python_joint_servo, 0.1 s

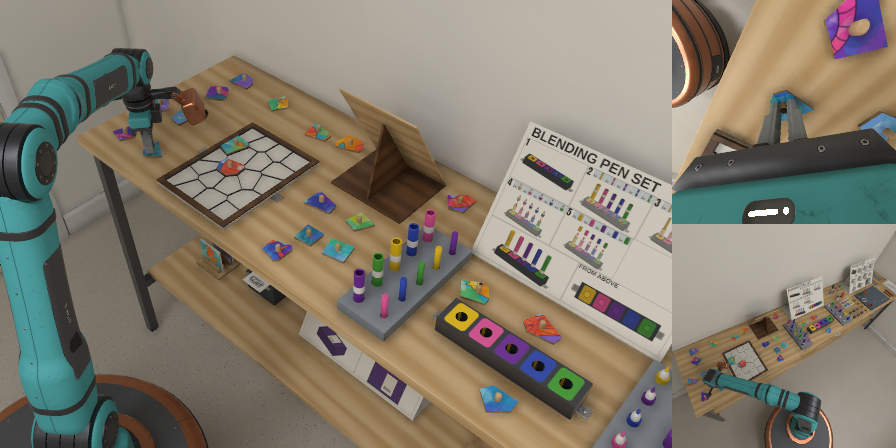R joints -69 8 102 0 69 77, 298 619 23, 0 0 -100, 14 99 0, 11. Base. Camera 370 -842 1092, 19 69 -69, 96 -27 -1
arm.servo_j([-1.206, 0.146, 1.788, -0.003, 1.204, 1.350])
arm.gripper.move(0.011)
base.move(0.000, 0.000, 0.000)

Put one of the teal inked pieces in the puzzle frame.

arm.servo_j([-1.201, 0.139, 1.765, -0.003, 1.235, 1.341])
arm.gripper.move(0.000)
